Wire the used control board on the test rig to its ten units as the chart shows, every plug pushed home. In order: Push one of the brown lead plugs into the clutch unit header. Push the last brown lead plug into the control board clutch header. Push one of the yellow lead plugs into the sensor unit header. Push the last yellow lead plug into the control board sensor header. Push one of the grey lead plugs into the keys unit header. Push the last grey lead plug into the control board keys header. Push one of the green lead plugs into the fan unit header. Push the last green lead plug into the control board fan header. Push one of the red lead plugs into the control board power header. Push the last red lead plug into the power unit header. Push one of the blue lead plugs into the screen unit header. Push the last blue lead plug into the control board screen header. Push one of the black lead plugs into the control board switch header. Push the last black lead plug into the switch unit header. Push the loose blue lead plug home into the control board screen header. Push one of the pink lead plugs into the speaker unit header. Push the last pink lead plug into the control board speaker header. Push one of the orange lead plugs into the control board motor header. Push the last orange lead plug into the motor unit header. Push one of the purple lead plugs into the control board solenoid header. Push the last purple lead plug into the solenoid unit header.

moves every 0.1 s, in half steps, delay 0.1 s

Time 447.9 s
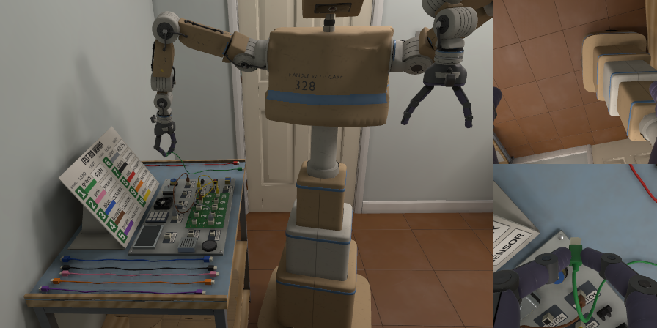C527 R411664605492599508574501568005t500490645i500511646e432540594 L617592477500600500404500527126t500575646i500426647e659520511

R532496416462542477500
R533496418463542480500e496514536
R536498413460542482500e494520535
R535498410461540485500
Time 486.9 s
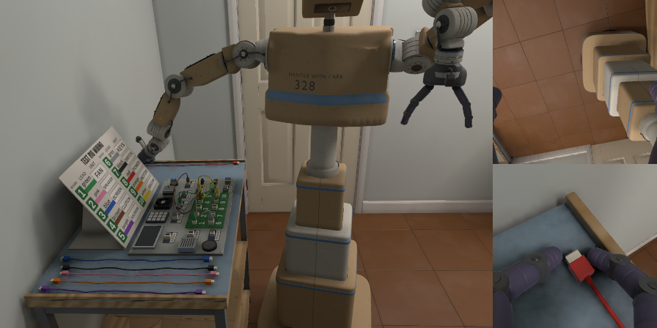C527 R367693640439564546561500580022t500481646i500519647e433596610 L617592477500600500404500527126t500575646i500426647e659520511

R502498487
R502498483
R502498483
Ri500499499
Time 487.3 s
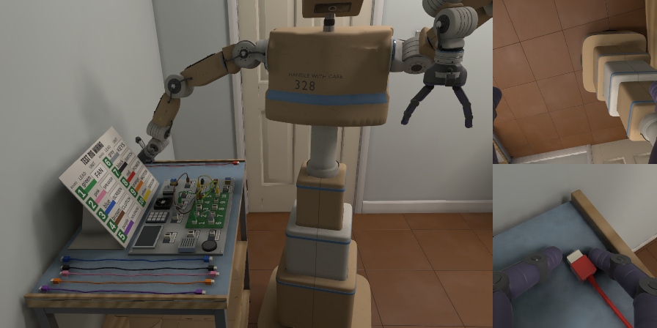C527 R367693638439564547560500580023t500481646i500520647e433596609 L617592477500600500404500527126t500575646i500426647e659520511

R503494499
hold
hold
R503496504
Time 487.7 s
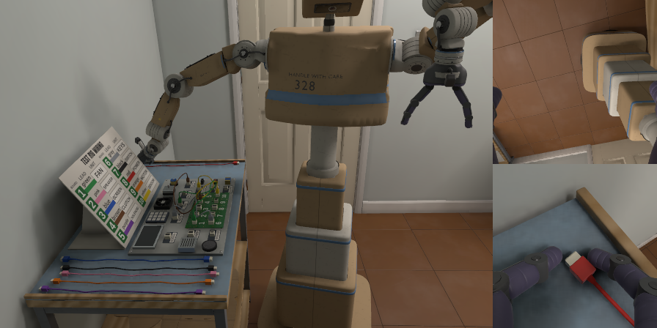C527 R367693637439564546560500580022t500481646i500519646e432595609 L617592477500600500404500527126t500575646i500426647e659520511

hold
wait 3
R501494503
hold
hold
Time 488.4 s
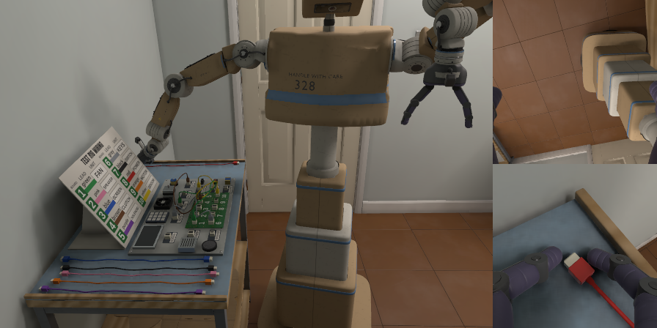C527 R367692637439564546560500580022t500481646i500519646e432595609 L617592477500600500404500527126t500575646i500426647e659520511

hold
R505498503499482502500
R510498503499464502500
R513498506498456499500
R513498506498454499500
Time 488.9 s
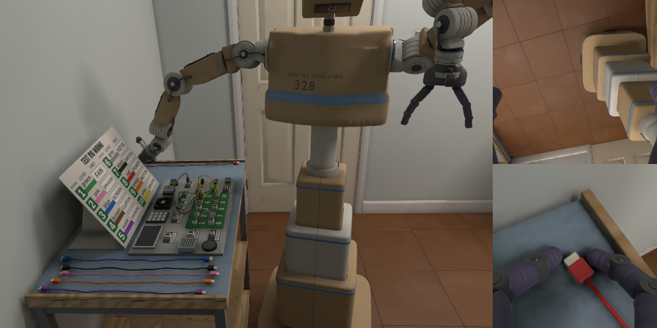C527 R367693637434564539550500586021t500481646i500519646e432593612 L617592477500600500404500527126t500575646i500426647e659520511

R511498505500454500500
R509498504500454500500
R509498504497454501500
R511498505497452501500
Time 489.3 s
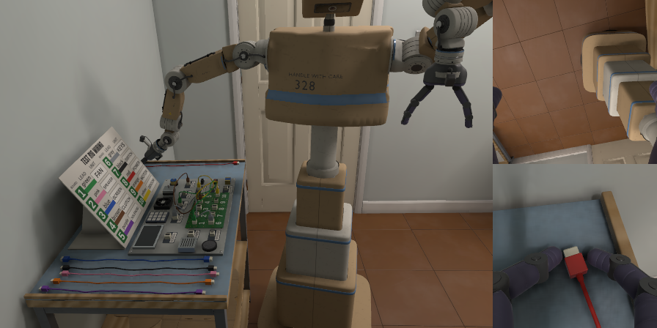C527 R369693637425564517521500598021t500481646i500519646e432591617 L617592477500600500404500527126t500575646i500426647e659520511

R514498507500458500500
R516498503500466500500
R513500502498480499500
hold
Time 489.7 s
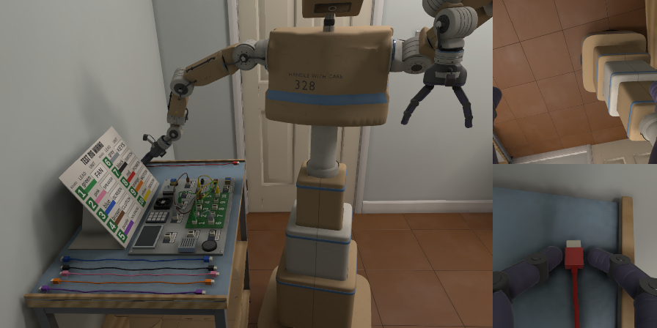C527 R371693637423564494492500600021t500481646i500519646e435596621 L617592477500600500404500527126t500575646i500426647e659520511

Rt500499501
Ri500500501
Rt500504501i500496501
Rt500505500
Rt500506500i500495500
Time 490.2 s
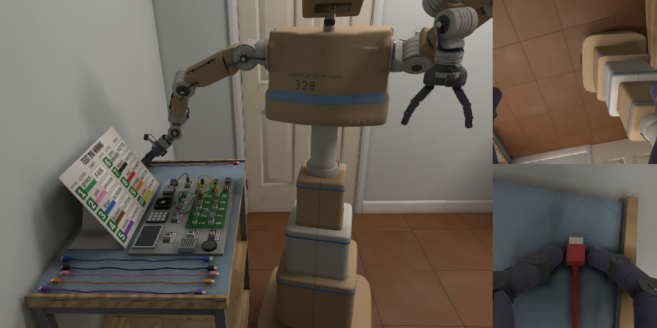C527 R371693637424564491489501599021t500481646i500519647e436597621 L617592477500600500404500527126t500575646i500426647e659520511

R502500501t500507499i500493499
R503500499500500500500t500506499i500493499
Rt500506497i500490496
Rt500517491i500472486
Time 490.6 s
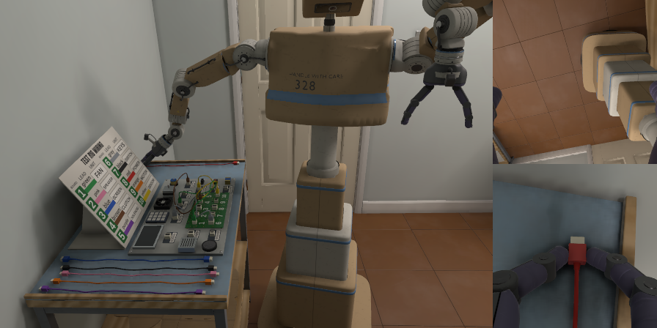C527 R371693638424564491489500599013t500487647i500517648e436596621 L617592477500600500404500527126t500575646i500426647e659520511

Rt500527484i500458473
Rt500530481i500455468
Rt500529482i500455469
Rt500528483
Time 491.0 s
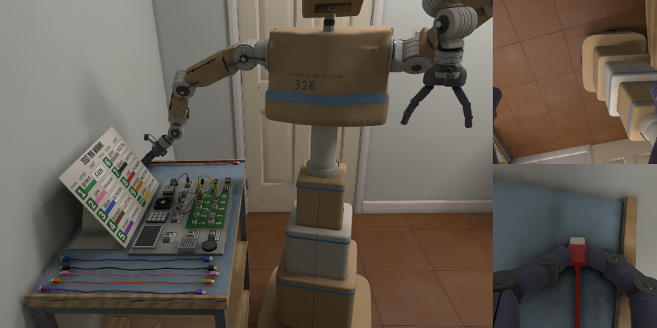C527 R371693637424564491489500599009t500490645i500515646e436597621 L617592477500600500404500527126t500575646i500426647e659520511

hold
R502496501
R504478500
R506456496499500497500t500526485i500458472
R512434490501500489500t500521489i500464479
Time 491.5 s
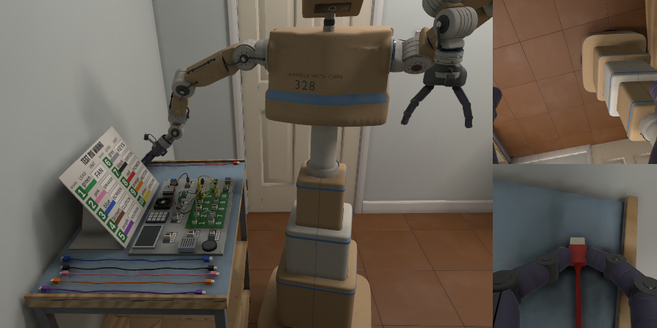C527 R371692637424564491489500599009t500490645i500515646e435595621 L617592477500600500404500527126t500575646i500426647e659520511

R519424480503500479500t500524486i500460475
R533418460504500469500t500527484i500457471
R549424437503500457500t500528483i500455469
R563438417503498448500
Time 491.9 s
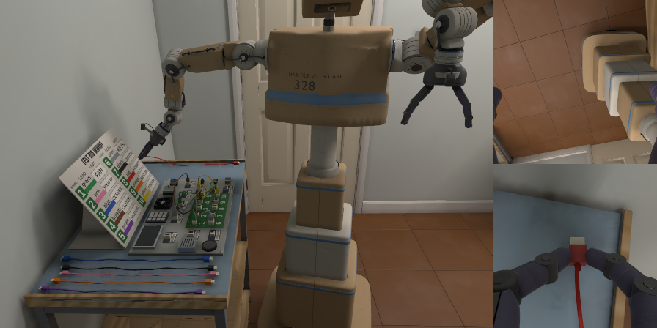C527 R375678633433574493489499599009t500490645i500515646e430573620 L617592477500600500404500527126t500575646i500426647e659520511

R569450405504498442500
R569460405506498438500
R565464407507500436500
R564466411508500437500
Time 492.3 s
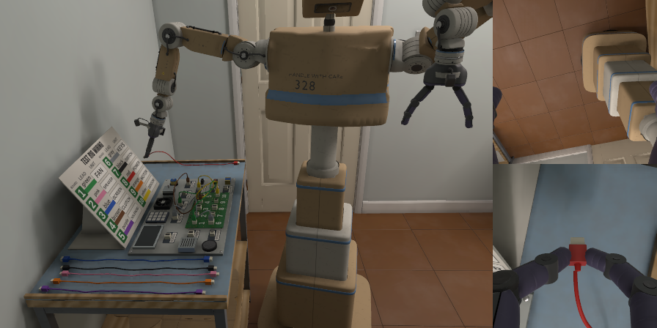C527 R389668614465594495488501599009t500490645i500515646e432549620 L617592477500600500404500527126t500575646i500426647e659520511

R563466413508502437500
R559470420505512440500
R560474423503526444500
R563480431501536447500
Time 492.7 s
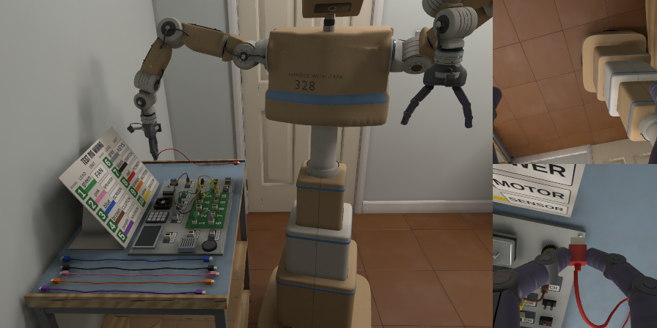C527 R402663596506600500491501600009t500490645i500515646e431549615 L617592477500600500404500527126t500575646i500426647e659520511

R563486439497540452500
R563490444494546457500
R563494448492548463500
R565496449489550468500
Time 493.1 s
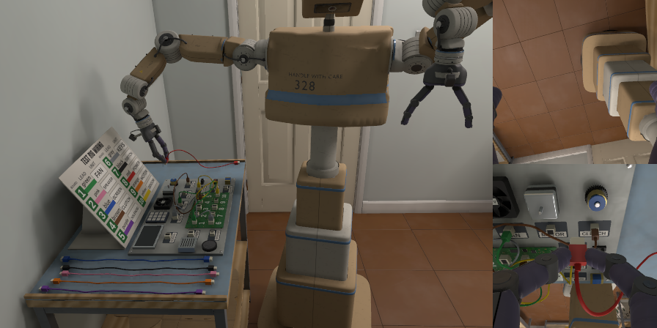C527 R415660582538592492519501598009t500490645i500515646e428561612 L617592477500600500404500527126t500575646i500426647e659520511

R566498452487550471500t500525486i500459473
R565498454486554473500t500527483i500455468
R567498455486556478500
R568496451489558486500
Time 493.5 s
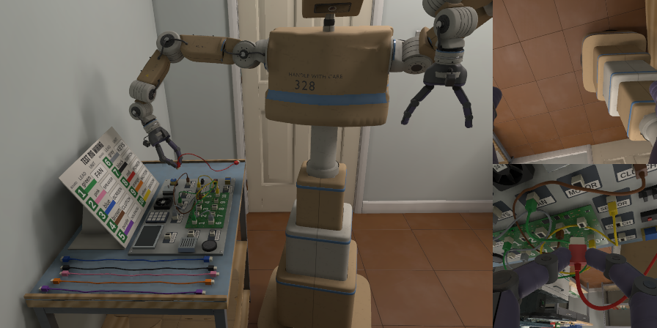C527 R428660571550581469552501585009t500490645i500515646e429560617 L617592477500600500404500527126t500575646i500426647e659520511

R570496447492560494500
R574494445495562497500
R575494441496564500500
R577498438497564501500
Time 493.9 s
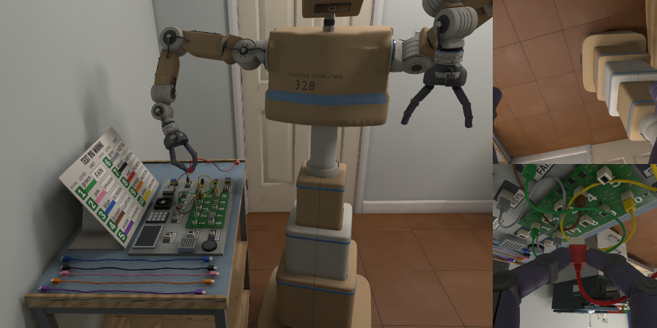C527 R442660559537576447582500557009t500490645i500515646e431557623 L617592477500600500404500527126t500575646i500426647e659520511

R579504438497562501500
R574524445498558499500
R562544455500550500500
R545560471500540500500
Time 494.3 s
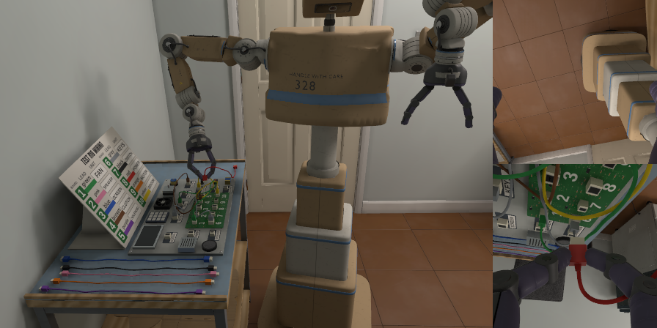C527 R457662546511575435598500517009t500490645i500515646e430565620 L617592477500600500404500527126t500575646i500426647e659520511

R528562489500530500500
R516554499501518503500
R510540503501510503500
R504522502t500525486i500458472
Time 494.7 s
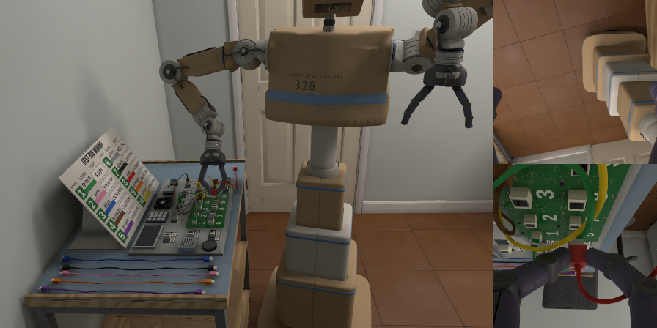C527 R463675542497575434600500496009t500490645i500515646e429585612 L617592477500600500404500527126t500575646i500426647e659520511

Rt500521489i500465481
Rt500515493i500473487
Rt500513494i500477489
hold
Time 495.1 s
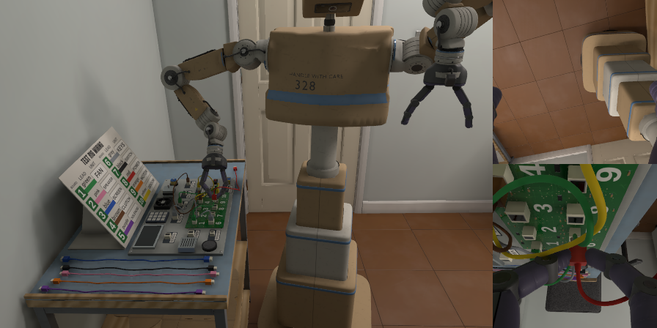C527 R463678542496575435600500494009t500489645i500515647e430588610 L617592477500600500404500527126t500575646i500426647e659520511

hold
hold
hold
hold
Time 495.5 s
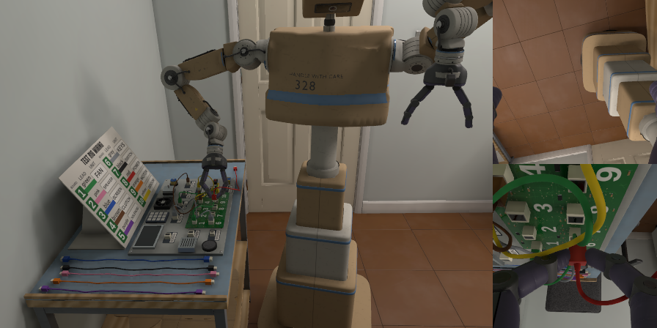C527 R463678542496575435600500494010t500489645i500515647e430588610 L617592477500600500404500527126t500575646i500426647e659520511

hold
hold
hold
hold
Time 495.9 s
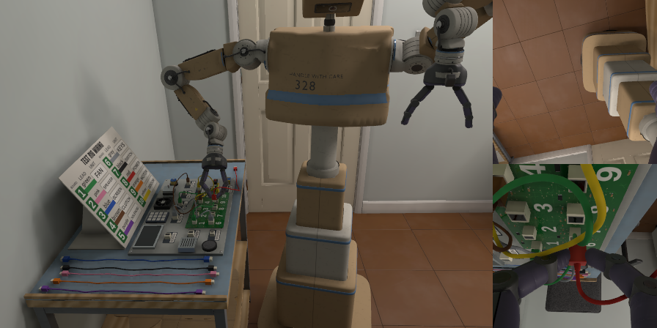C527 R463678542496575435600500494010t500489645i500515647e430588610 L617592477500600500404500527126t500575646i500426647e659520511

hold
hold
hold
hold
R501504503499498497500
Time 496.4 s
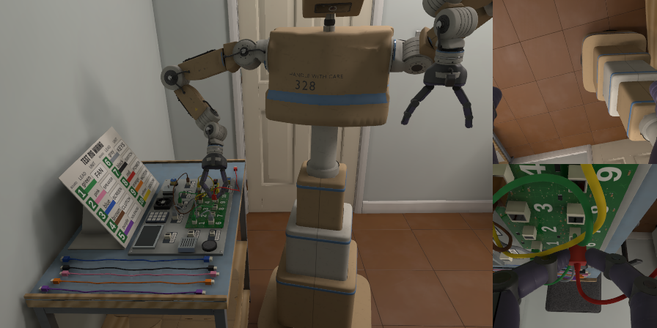C527 R463678542496575435600500494010t500489645i500515647e430588610 L617592477500600500404500527126t500575646i500426647e659520511

R500508504500496496500
R498510504
R498508504502498496500
R500510504502498496500
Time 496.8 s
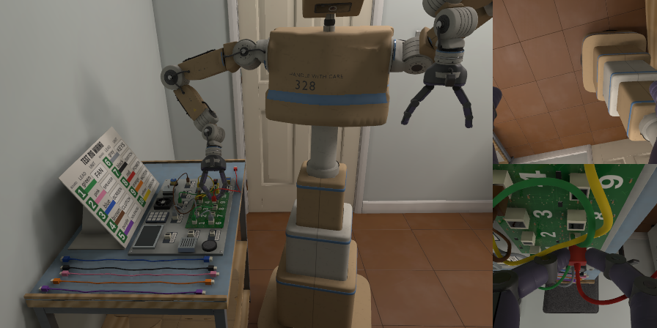C527 R463680542499576435600498496010t500489645i500515647e430588610 L617592477500600500404500527126t500575646i500426647e659520511

R500510504501498498500
R503510504
R502508501
R502508501
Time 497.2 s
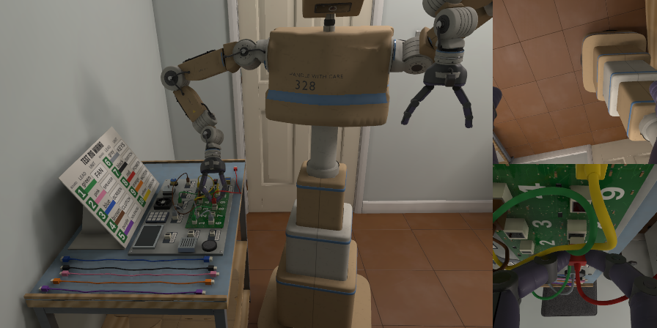C527 R462683542500576435600497497010t500489645i500515647e430588610 L617592477500600500404500527126t500575646i500426647e659520511

R502508501
R502510501
R503512499t500517492i500472486
R503514499t500520490i500469484
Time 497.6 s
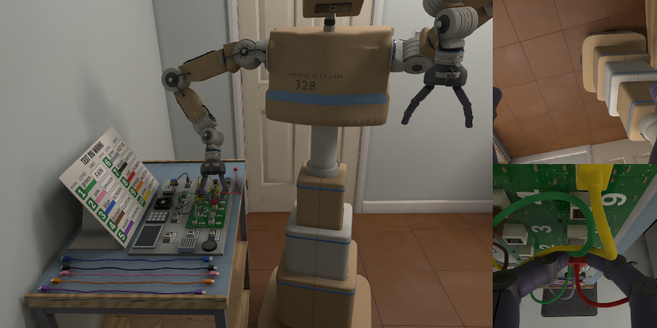C527 R462684542500576435600497497010t500489645i500515646e430590610 L617592477500600500404500527126t500575646i500426647e659520511

R503516499t500523488i500465480
R502518501t500525485i500461476
R502514501t500528483i500458472
R502514501t500529482i500456470
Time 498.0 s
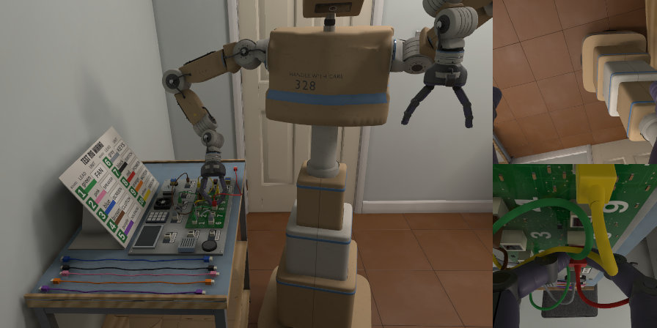C527 R462686542500576434600497496009t500490644i500515646e431591609 L617592477500600500404500527126t500575646i500426647e659520511

R504512502t500528483
R504506502i500456471
R503502504
R503498504
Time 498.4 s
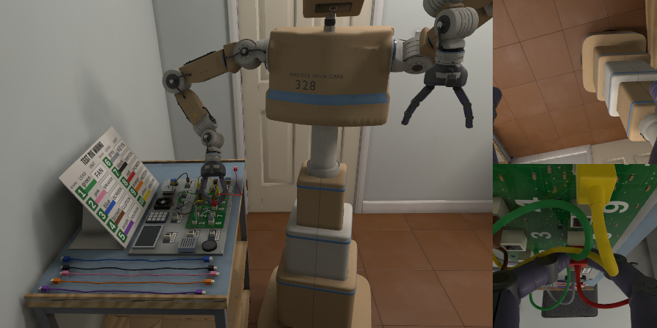C527 R462686542500576435600497496009t500490644i500515646e431591609 L617593477500600500404500527126t500575646i500426647e659520511

hold
R503498504
hold
hold
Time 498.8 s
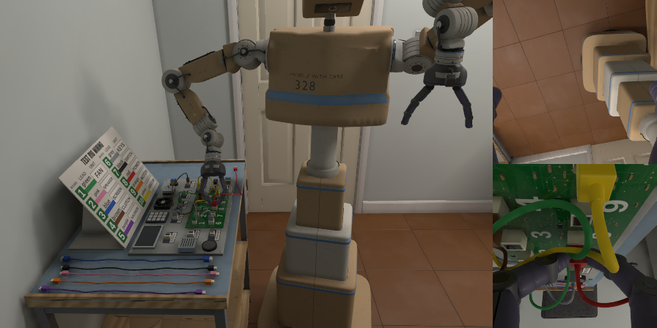C527 R462685542500576435600497497009t500490644i500515646e431591609 L617592477500600500404500527126t500575646i500426647e659520511

hold
Rt500522487i500463478
Rt500507496i500482492
Rt500492501i500501500
Rt500490502i500506501
Rt500490502i500507501
R500498500t500491501i500507500
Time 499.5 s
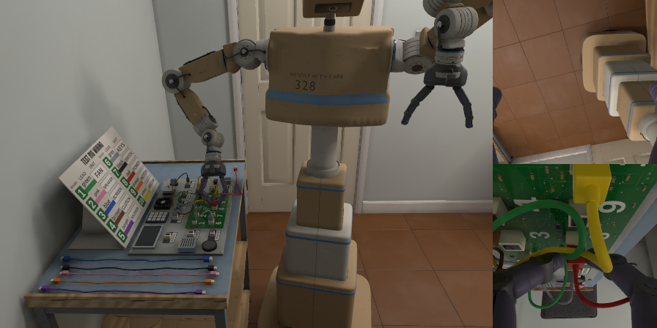C527 R463686542500576435600497497016t500484645i500516646e431591609 L617592477500600500404500527126t500575646i500426647e659520511

Ri500503500
Ri500500499
Ri500499500e498498490
hold
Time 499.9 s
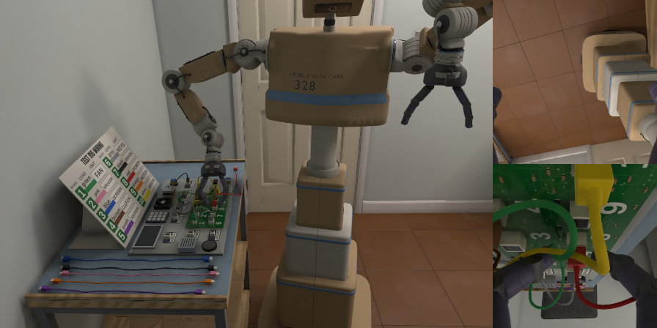C527 R463686542500576435600497497030t500476646i500522647e431591609 L617592477500600500404500527126t500575646i500426647e659520511

Rt500501500e495494482
hold
R501490507t500502500e495490491
R501476521
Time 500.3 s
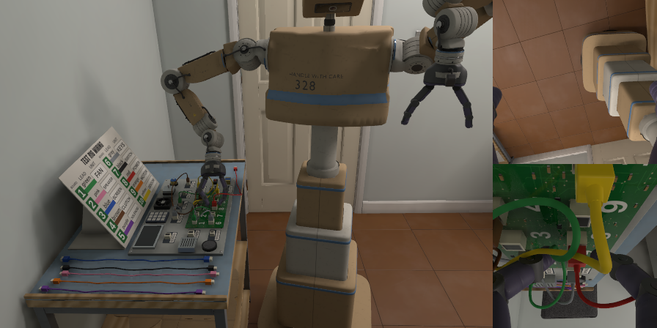C527 R462686542500576435600497497028t500476646i500521647e430590606 L617592477500600500404500527126t500575646i500426647e659520511

R494456530t500501500
R482438540505498498500t500501500
R473432538514498498500
R464432533528498498500
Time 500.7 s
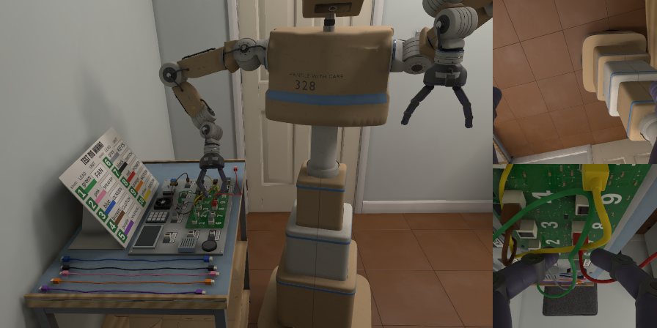C527 R461678547501577436600496497027t500478646i500521647e429582612 L617592477500600500404500527126t500575646i500426647e659520511

R456440530538498499500
R451450545549498500500
R454466567558498499500
R461480579564498500500
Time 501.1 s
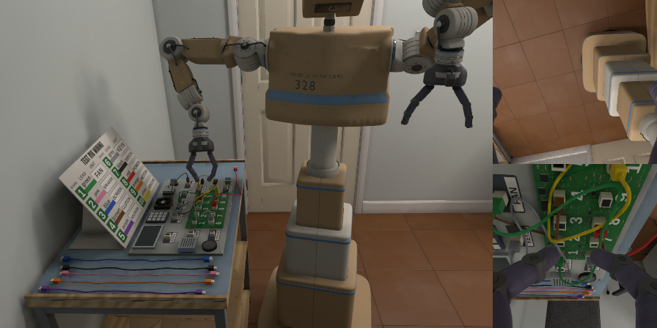C527 R452666555502590456600496497026t500478646i500521647e430565623 L617592477500600500404500527126t500575646i500426647e659520511

R468492580566498501500
R476496577564498500500
R481498575565500499500
R493498561554500500500
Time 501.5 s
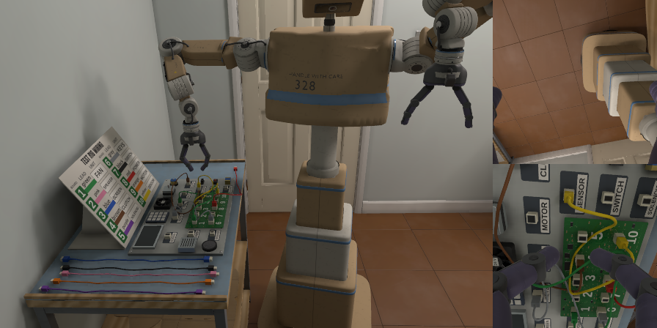C527 R445664572503600499600497498026t500478646i500521647e428567617 L617592477500600500404500527126t500575646i500426647e659520511

R502498541538500501500e491530445
R506498529526500502500e494502448 Le498498499
R506496525521500502500e494488448 Le496500500
R502496528521500502500e494488448
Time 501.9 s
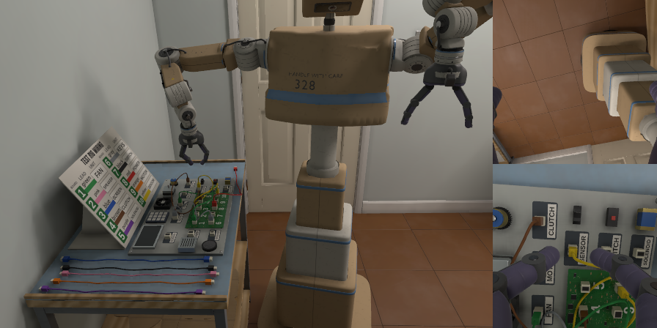C527 R445665582504596526600497497026t500478646i500521647e427573607 L617592477500600500404500527126t500575646i500426647e659520511

R501494530523500502500e497490452
R511496532526498502500e499494444
R531500546538498499500e504500411
R552500563552500499500e513514386
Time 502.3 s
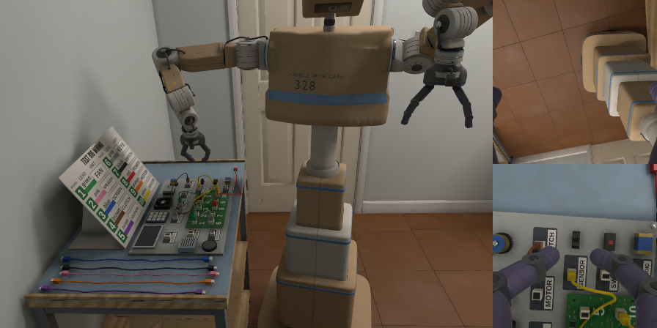C527 R445664588503591541600498497026t500478646i500521647e426571597 L617592477500600500404500527126t500575646i500426647e659520511

R572500575558500499500e526536379
R588502583554500500500
R596504587534502499500
R597512589516502499500
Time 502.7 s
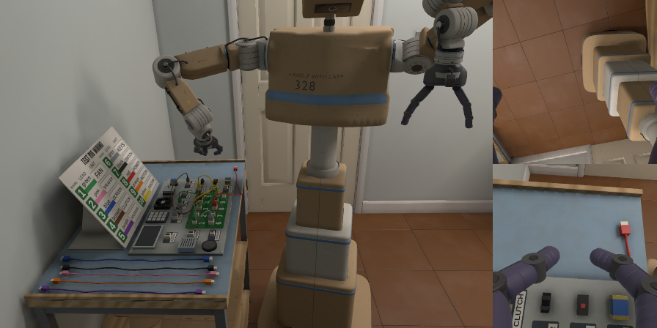C527 R458665603503569572600500497026t500478646i500521647e431577575 L617592477500600500404500527126t500575646i500426647e659520511

R585534573
R568556551
R545566526498502499500
R530566512
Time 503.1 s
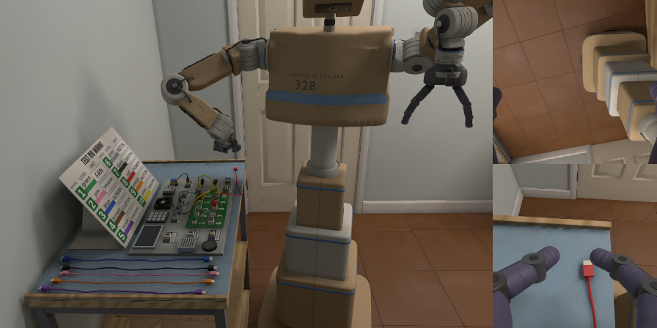C527 R475672618502564577600500497026t500478646i500521647e436591569 L617592478500600500404500527126t500575646i500426647e659520511

R518554504
R512540503498502499500
R505520503
hold
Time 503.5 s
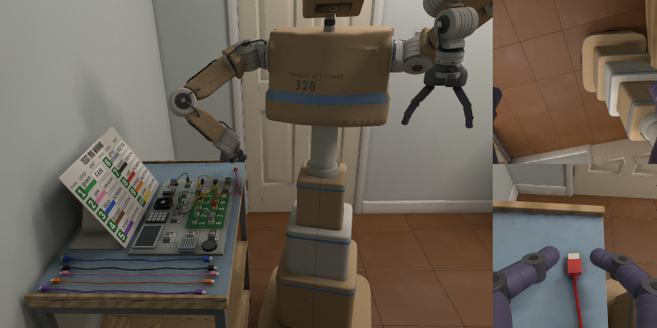C527 R479683620503564577600500496026t500478646i500521647e441600567 L617592477500600500404500527126t500575646i500426647e659520511

R502498501
hold
R501500503t500501500i500499500
R499510502t500507498i500490497
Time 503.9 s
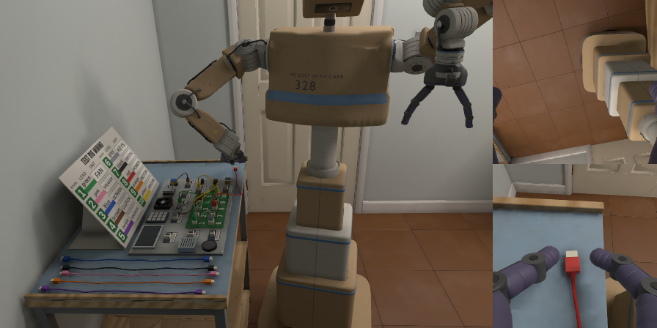C527 R480684620504564577600500495026t500478646i500521647e442601568 L617592477500600500404500527126t500575646i500426647e659520511

R499518502499500502500t500502499i500498499e505514507
R499520502t500509497i500487495e505518512
R501520503t500498501i500503501e505516509
R502522501i500504502
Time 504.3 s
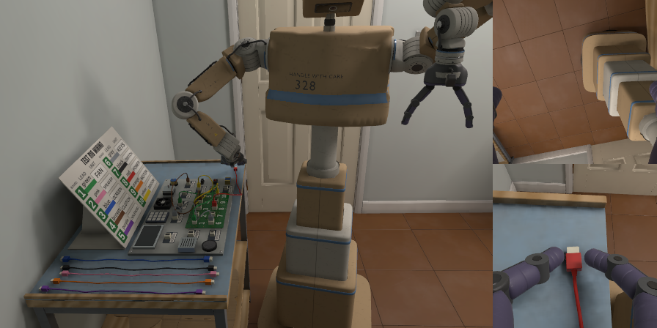C527 R479688620503564577600501495012t500485644i500513644e443604569 L617592477500600500404500527126t500575646i500426647e659520511

R502520501
R502514501
R502510501
R499504502
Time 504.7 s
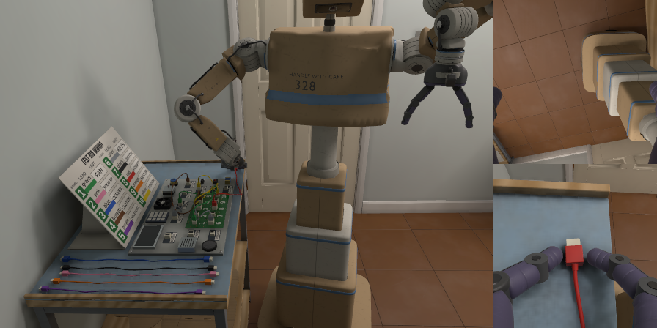C527 R480692620503564576600500495021t500481646i500519646e444606569 L617592477500600500404500527126t500575646i500426647e659520511

hold
R501498503
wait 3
R499500502
hold
hold
Rt500504500i500495500
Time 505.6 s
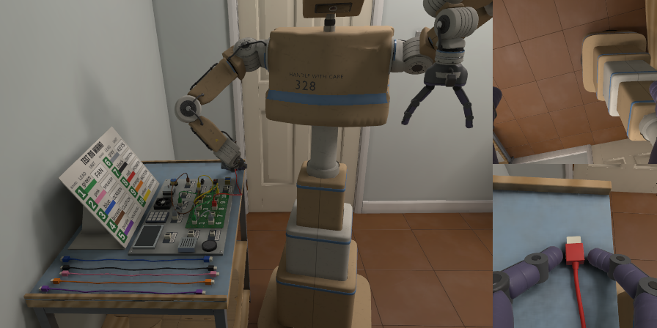C527 R479693620503564576600500495022t500481646i500519647e444607569 L617592477500600500404500527126t500575646i500426647e659520511

hold
Rt500504500
Rt500504500i500494499
Rt500504500i500493499
